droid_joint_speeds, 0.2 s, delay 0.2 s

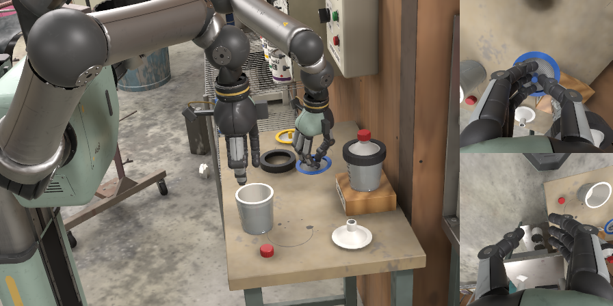R joints 145 31 -118 117 -72 42 81, 442 -146 299, 0 0 -100, -1 100 0, 40, tips 0 -30 144, 23 28 146, 0 28 146, -23 28 146. L joints 113 24 -124 87 -75 23 -3, 573 214 106, -8 10 -99, 86 50 -2, 8, tips 0 11 144, 23 -6 145, 0 -15 147, -23 -5 146. Torso joints 723. Base. Camera 577 -1122 868, -14 87 -48, 99 9 -12

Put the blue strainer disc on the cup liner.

[-0.01, 0.01, 0.00, 0.01, 0.01, -0.02, 0.01, 0.68, 0.000, 0.000, 0.000, 0.000, 0.000, 0.000, 0.000, 0.000, 0.000, 0.000, 0.000, 0.000, 0.24, -0.20, 0.07, 0.53, 0.19, 0.13, 0.71, 1.00, 0.000, 0.000, 0.000, 0.000, 0.000, 0.000, 0.000, 0.000, 0.000, 0.000, 0.000, 0.000, 0.006, 0.000, 0.000, 0.00]
